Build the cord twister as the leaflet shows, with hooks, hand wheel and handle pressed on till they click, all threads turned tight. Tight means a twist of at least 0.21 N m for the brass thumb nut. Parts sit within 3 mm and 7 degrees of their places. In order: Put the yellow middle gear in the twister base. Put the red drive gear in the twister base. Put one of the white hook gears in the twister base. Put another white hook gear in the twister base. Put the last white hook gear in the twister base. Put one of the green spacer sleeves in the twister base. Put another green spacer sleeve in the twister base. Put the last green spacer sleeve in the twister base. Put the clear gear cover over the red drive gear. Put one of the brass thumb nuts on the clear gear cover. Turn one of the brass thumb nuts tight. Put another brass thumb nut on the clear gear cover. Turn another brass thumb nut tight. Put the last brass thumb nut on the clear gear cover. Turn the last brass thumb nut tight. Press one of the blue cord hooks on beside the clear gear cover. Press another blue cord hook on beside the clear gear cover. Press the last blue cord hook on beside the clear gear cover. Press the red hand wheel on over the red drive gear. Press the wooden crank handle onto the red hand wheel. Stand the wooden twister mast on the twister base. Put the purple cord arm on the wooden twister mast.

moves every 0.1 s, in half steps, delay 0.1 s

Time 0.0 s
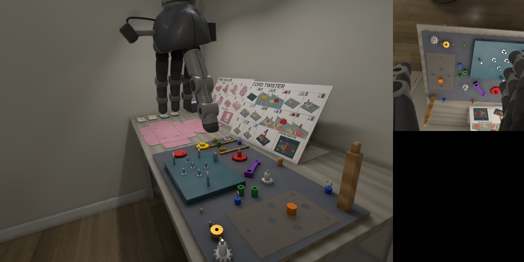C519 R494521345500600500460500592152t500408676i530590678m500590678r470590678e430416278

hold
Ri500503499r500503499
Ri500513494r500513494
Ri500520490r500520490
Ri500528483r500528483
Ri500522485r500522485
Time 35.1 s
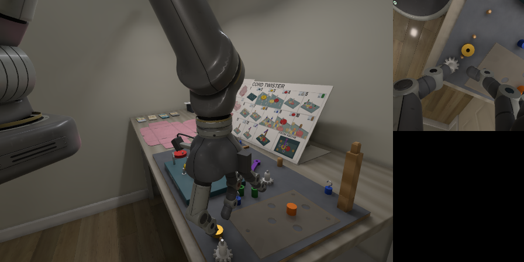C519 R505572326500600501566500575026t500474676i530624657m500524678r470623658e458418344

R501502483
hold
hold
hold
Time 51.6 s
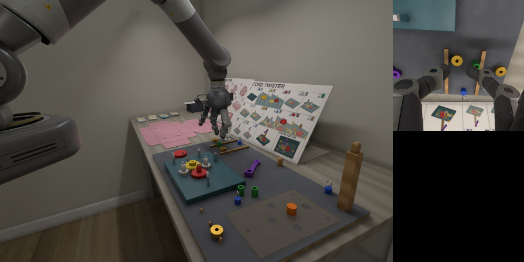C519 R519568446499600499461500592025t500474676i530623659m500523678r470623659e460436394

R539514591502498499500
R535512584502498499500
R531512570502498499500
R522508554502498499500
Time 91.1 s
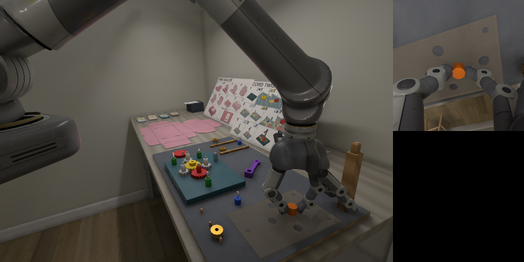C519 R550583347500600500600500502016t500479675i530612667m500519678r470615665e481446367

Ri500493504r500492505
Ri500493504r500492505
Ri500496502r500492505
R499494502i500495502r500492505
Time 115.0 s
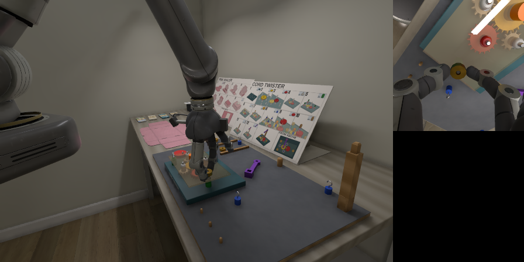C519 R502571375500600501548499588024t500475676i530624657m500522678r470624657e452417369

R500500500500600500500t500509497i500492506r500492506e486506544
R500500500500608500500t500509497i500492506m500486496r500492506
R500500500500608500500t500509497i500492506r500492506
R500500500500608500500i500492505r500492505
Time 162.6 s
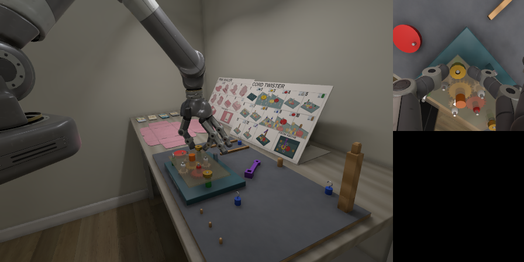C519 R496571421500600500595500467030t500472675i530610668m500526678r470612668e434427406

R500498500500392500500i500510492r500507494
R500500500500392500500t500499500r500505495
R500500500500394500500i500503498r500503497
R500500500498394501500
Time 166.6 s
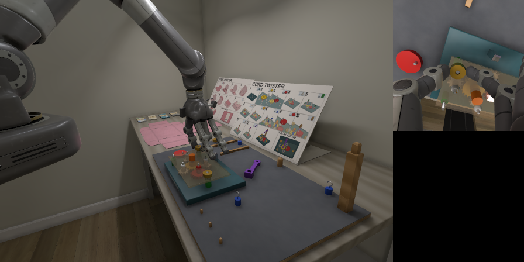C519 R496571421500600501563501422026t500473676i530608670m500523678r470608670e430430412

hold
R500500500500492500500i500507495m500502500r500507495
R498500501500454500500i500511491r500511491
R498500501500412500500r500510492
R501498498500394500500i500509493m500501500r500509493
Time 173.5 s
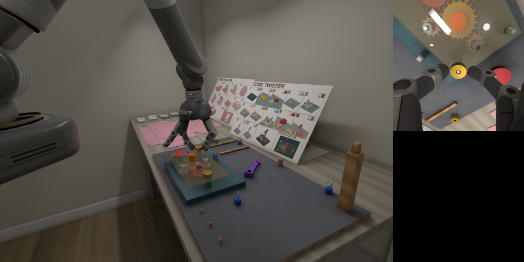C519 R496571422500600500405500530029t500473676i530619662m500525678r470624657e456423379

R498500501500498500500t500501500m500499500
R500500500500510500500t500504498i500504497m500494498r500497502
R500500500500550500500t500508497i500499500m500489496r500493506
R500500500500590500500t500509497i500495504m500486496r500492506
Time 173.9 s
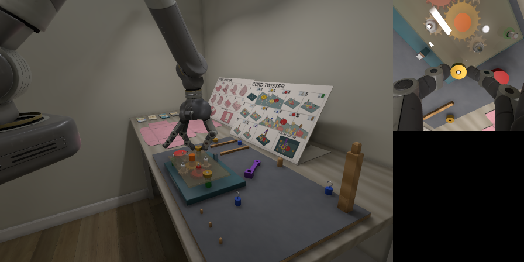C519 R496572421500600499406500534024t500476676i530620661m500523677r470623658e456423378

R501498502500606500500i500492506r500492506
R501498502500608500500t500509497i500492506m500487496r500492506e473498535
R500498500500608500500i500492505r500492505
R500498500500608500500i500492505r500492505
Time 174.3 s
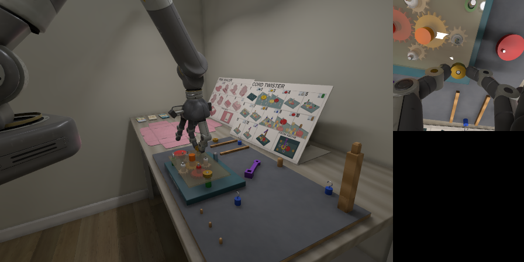C519 R496572422500600499459500591022t500476675i530612667m500521677r470613666e452422385

R502498499500606500500i500492505r500492505
R502498499500606500500i500492505r500493504
R502498499500608500500i500493504r500493504
R502498499500608500500r500493504
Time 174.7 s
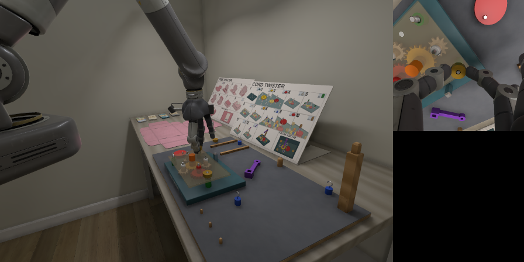C519 R496572422499600500540500592022t500476675i530602673m500521677r470604671e446423391

R502498499500606500500
R502498499499606498500i500498501r500494503e468508541
R500498500499608498500
R499498498500608500500
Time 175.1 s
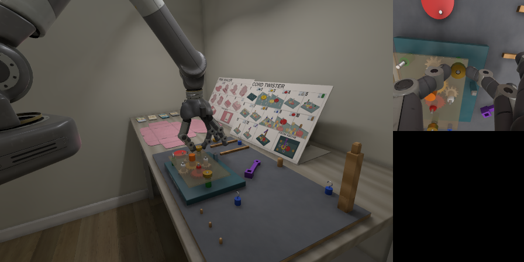C519 R496572422500600500595500533022t500476675i530599675m500521677r470597675e440424399

R501498498500608500500
R499498498500606500500
R499498498500606500500
R499498498500600500500t500507498i500499500m500491497
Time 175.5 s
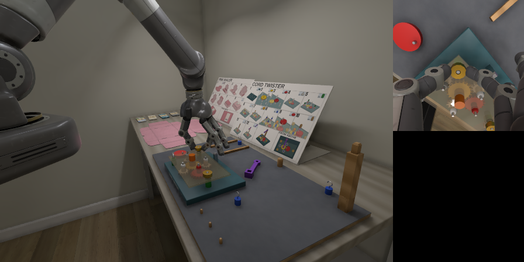C519 R496572422500600501588500452022t500476675i530598675m500521677r470595676e434427407

R499498498500562500500t500502499m500497499
R499498498500522500500t500499500i500501500m500501500
Rt500498500i500501500m500502500
Rt500497500m500503500
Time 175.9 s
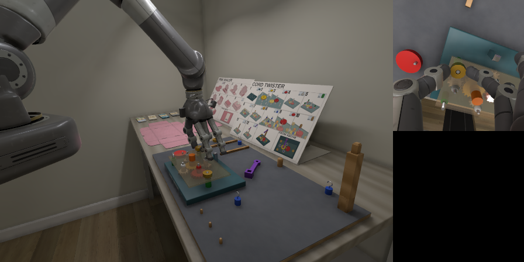C519 R496571421500600501563500422025t500474676i530599675m500522678r470595676e430429412

hold
hold
R500500500500454500500i500508495m500501500r500510495
R501500502500408500500i500514491m500501500r500516491
R502500499500392500500i500520487m500501500r500517490
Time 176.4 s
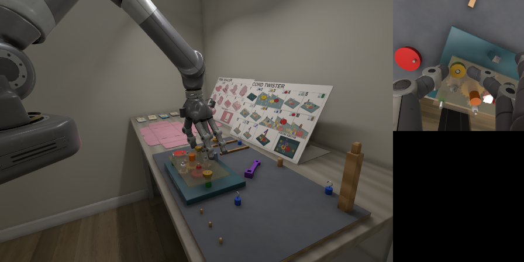C519 R496571421500600500573500432030t500472676i530600674m500525678r470597675e431429410

R500500500500392500500i500516489m500501500r500515490
R499500502500392500500i500512491r500512492
R500500500500392500500i500506495m500501500r500509493
R500498500500392500500r500507494
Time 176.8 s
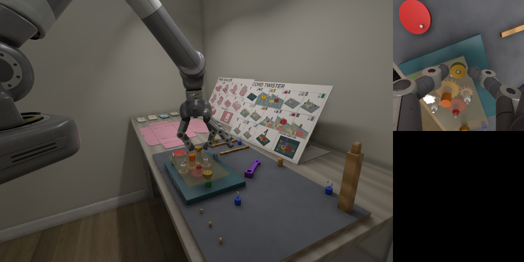C519 R496572422500600500600500509031t500472676i530621661m500526678r470617663e438425402

R500498500500394500500i500502498
R500500500500394500500
R500500500500392500500r500502499e522496475
R500500500498392501500i500503497
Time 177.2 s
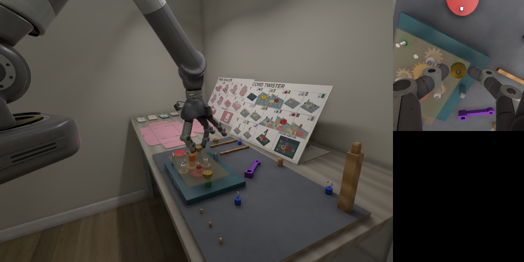C519 R496571422500600500561500580031t500472676i530623659m500526678r470624657e444423394

R498500501498394501500
R500500500500394500500
R500500500500392500500
R499500498500392500500
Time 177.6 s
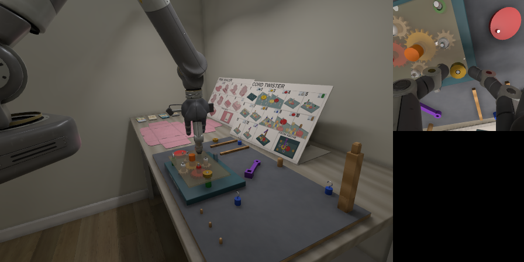C519 R496571422500600499482501598031t500472676i530622659m500527678r470625657e449422388

R500500500501400502500t500504500i500502498m500496500
R500500500501438502500t500505500
R500500500500480500500m500496500
Rt500502499m500497499
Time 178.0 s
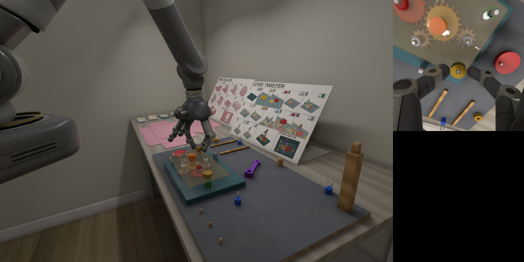C519 R496571422500600500423500564027t500474676i530621660m500524678r470625657e454422382

R498500501500510500500t500504498i500501499m500492497r500497502
R500500500500548500500t500508497i500497503m500488496r500493506
R500500500500588500500t500509497i500493505m500487496r500493506
R501498502500606500500t500509497i500492506r500492506
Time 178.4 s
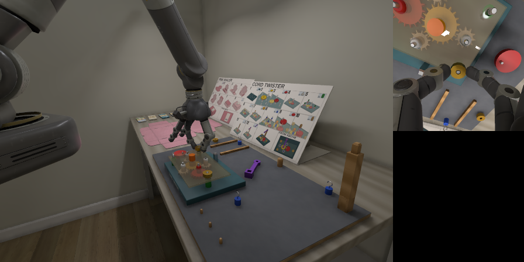C519 R496572422500600500434500575023t500475675i530620662m500522677r470622659e453422383

R500498500500608500500i500492506r500492506
R500498500500608500500i500492505r500492506
R500498500500608500500i500492505r500492505
R502500499500608500500r500492505e471504538
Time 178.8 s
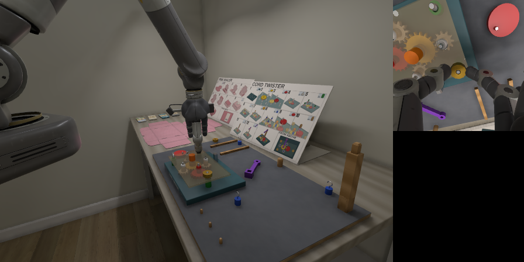C519 R496572422499600500510500600022t500476675i530610669m500521677r470613667e448422389

R502498499500608500500i500494503r500492505
R500498500500608500500i500494503r500492504
R500500500500606500500
R500498500500606500500i500495503r500496502
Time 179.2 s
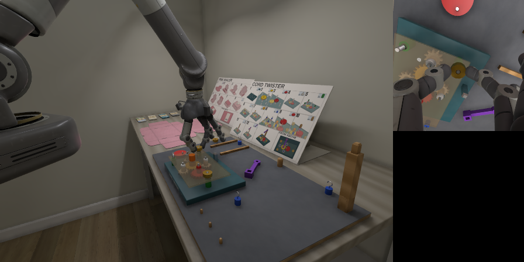C519 R496572422499600500580500559022t500476675i530602673m500521677r470603673e442424397

R499498498500606500500i500495502r500495502
R499498498500608500500
R499498498498608501500
R499500498498608501500i500499501m500487496
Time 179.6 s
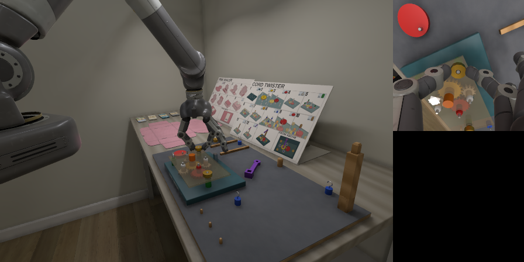C519 R496571422500600501598501481022t500476675i530596676m500521677r470596676e436426404

R500498500500600500500t500507498i500499500m500490497
R499498498500562500500t500502499i500499500m500497499
R499498498499522498500t500499500i500500499m500501500
Rt500498500i500501500m500502500
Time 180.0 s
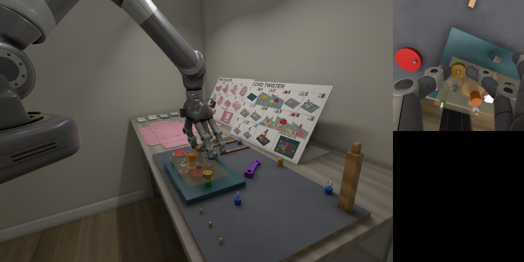C519 R496571422500600500564501423023t500475675i530594676m500522678r470595676e430429412

R500500500500498500500t500498500i500501500m500503500
hold
hold
R500500500500456500500
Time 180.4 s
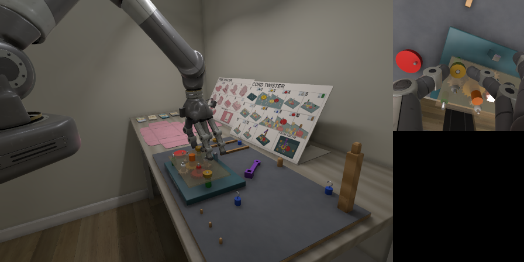C519 R496571421500600500563500422028t500473675i530596676m500524678r470595676e430429412

R500500500500412500500i500502499r500502499
R502498499500400500500i500515492m500501500r500515492
R500498500500400500500t500499500i500517491r500517491
R500500500500398500500i500516490m500501500r500516490
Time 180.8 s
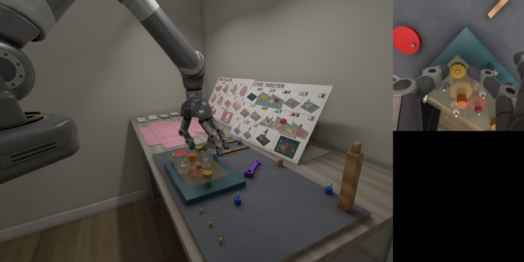C519 R496571421500600500593500464029t500473675i530599674m500525678r470599674e434427406

R500500500500398500500i500513490m500501500r500514490
R500500500500400500500i500511491r500512491
R501498502500400500500i500509493r500509493e521494473
R500500500500400500500r500505496
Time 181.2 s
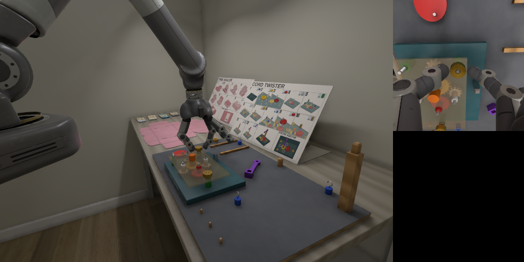C519 R496571422500600500591500541031t500472676i530619662m500526678r470619662e441424398

R500500500500398500500i500503498
R500500500500400500500i500501499
R500498500498400501500r500501499
R498500501498400501500
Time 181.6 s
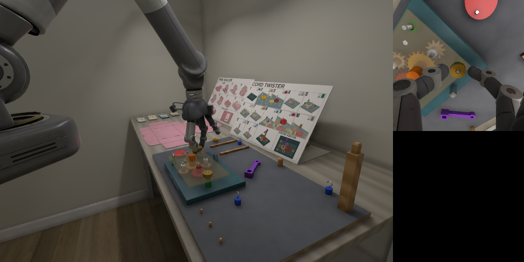C519 R496571422500600500536500593031t500472676i530624657m500526678r470624657e446423392

R500500500501400502500
R499500498501400502500
R499500498500400500500
R498500501500400500500
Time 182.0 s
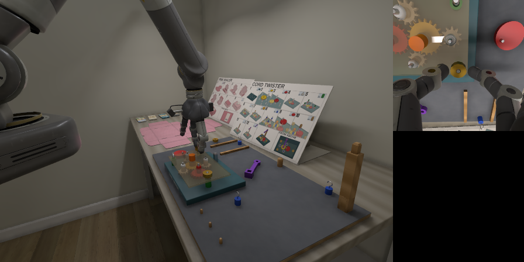C519 R496571422500600500460500592031t500472676i530624657m500526678r470625657e451422385

R500500500500406500500t500503500m500496500
R500502500500442500500t500504500m500495500
R500504500500480500500
Rt500501500m500498499
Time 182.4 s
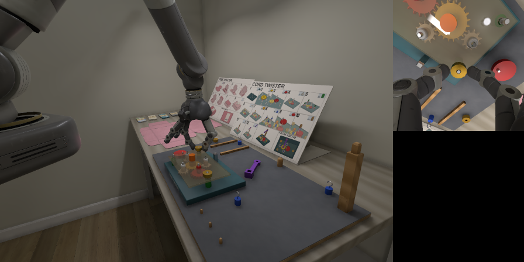C519 R496572422500600499413500549027t500474675i530624657m500524678r470625657e455423380

R500500500500510500500t500503499i500496503m500494498r500496503
R500500500500542500500t500507498i500493506m500488496r500493506
R500500500500576500500t500508497i500492506m500487495r500493506
R500500500500592500500t500509497i500492506m500486495r500492506e476498532
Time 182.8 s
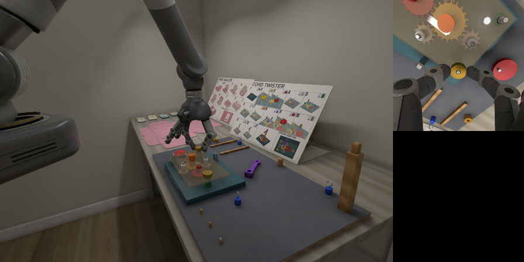C519 R496572422500600499420500559023t500475675i530621660m500522677r470621659e455423381

R500500500500594500500i500492506m500487496r500492506
R500500500500592500500i500492505r500492506
R502500499500592500500i500492505r500492505
R500500500500592500500i500492505r500492505
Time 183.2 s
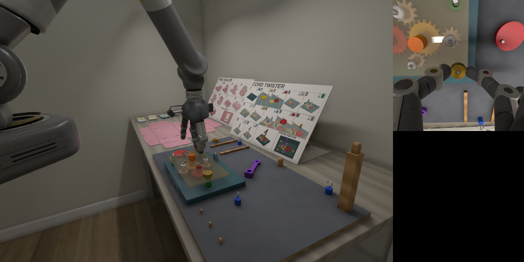C519 R496572422500600500478500598022t500476675i530611667m500521677r470612667e450423387

R500500500500592500500i500492505r500492505
R502500499500594500500i500492505r500492505
R500500500500594500500i500491504r500492504
R500500500500592500500
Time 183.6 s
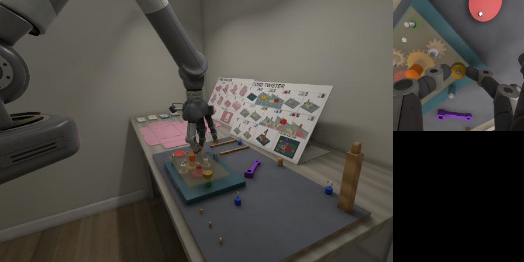C519 R496572422499600500548500588022t500476675i530602673m500521677r470603673e445423393

R502500499500592500500
R500500500500592500500i500498501r500497501
R500500500500586500500
R500500500500552500500
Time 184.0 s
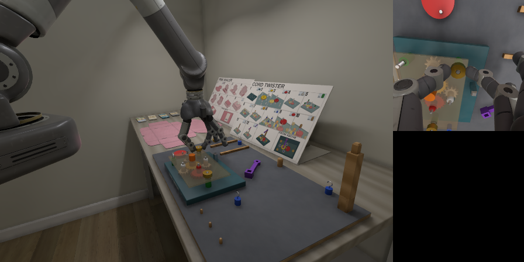C519 R496572422499600500594501535022t500475675i530595676m500521678r470596676e440424399

hold
R500500500500502500500
hold
Rt500512496i500502499m500482493r500502499
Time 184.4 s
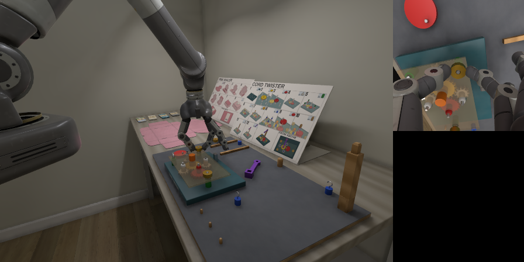C519 R496572422499600500599501512022t500475675i530594676m500521678r470595676e439425401

Rt500522491i500505498m500468485r500505498
R500500500500502500500t500531486i500504498m500456475r500503499
R500500500500510500500t500531485i500501500m500456474r500501500
R500498500500518500500t500531485i500498501m500455474r500497501
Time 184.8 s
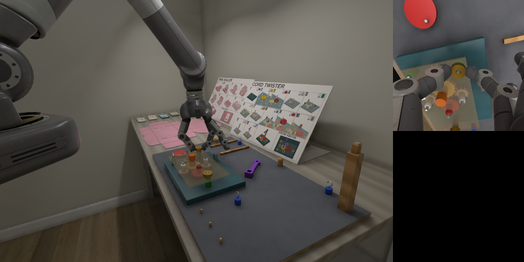C519 R496572422499600500599501511020t500477675i530598675m500520677r470599675e439425401

R502498499500532500500
R502498499500544500500i500498501e483508522
R500498500500550500500
R500498500500550500500
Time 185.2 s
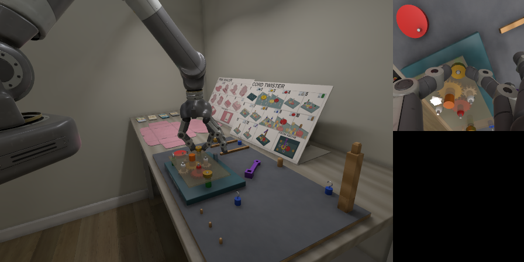C519 R496572422499600500599501485020t500477675i530596676m500520677r470595676e437426404

R502498499500532500500
hold
hold
R500498500500520500500
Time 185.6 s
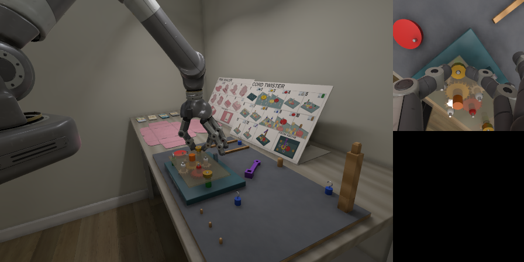C519 R496572422500600501594501466020t500477675i530595676m500520677r470595676e434427407

R500498500500536500500
R500498500500528500500
hold
hold
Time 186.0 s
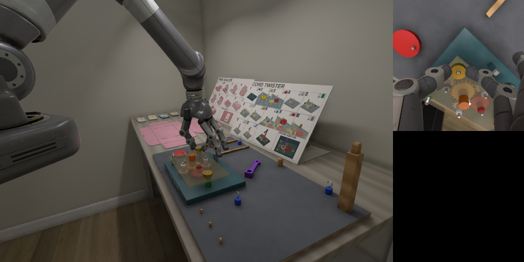C519 R496572422500600501587500451020t500477675i530595676m500520677r470595676e433428408

hold
hold
R501498498
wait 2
R501498498500520500500
R501498498500538500500
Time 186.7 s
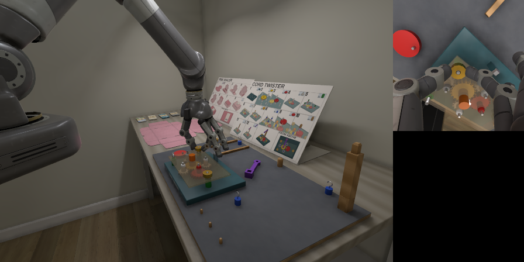C519 R496572422500600501586500449020t500477675i530595676m500520677r470595676e433428408

R501498498500528500500
R499498496
hold
hold
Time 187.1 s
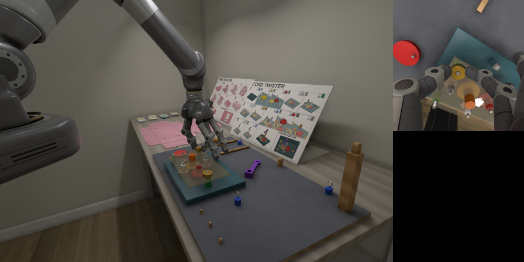C519 R496572422500600501577500436020t500477675i530595676m500520677r470595676e431429410

Rt500516494m500475490
Rt500499500m500499500
Rt500498500m500501500
Rt500498500m500502500
Rt500498500m500503500
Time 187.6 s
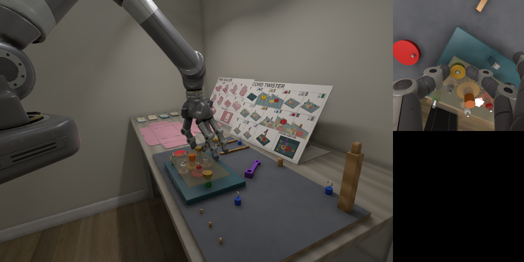C519 R496572421500600501577500436025t500474675i530595676m500522678r470595676e431429410

Rt500496500i500508496m500506500r500508496
Rt500495500i500517491r500516491
Ri500517490m500504500r500517490
Rt500498500i500516489m500502500r500516490
